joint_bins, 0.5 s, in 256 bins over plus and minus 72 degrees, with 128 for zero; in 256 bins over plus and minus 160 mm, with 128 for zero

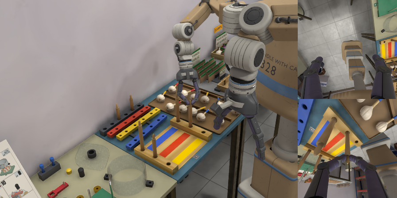R joints 90 123 -122 127 -50 6 -61, 131 -420 164, 22 41 -88, -86 51 2, 3, tips 0 -9 146, 0 10 146. L joints 133 0 -117 80 -72 47 -103, 399 92 430, 0 0 -100, 0 -100 0, 126, tips 0 75 146, 0 -74 147. Torso joints 633. Base. Camera 917 537 994, -43 -72 -54, -82 56 -8

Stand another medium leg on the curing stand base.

132 123 113 120 137 126 122 0 128 128 128 128 128 128 128 127 128 127 128 129 127 255 128 128 128 128 128 128 126 128 128 128
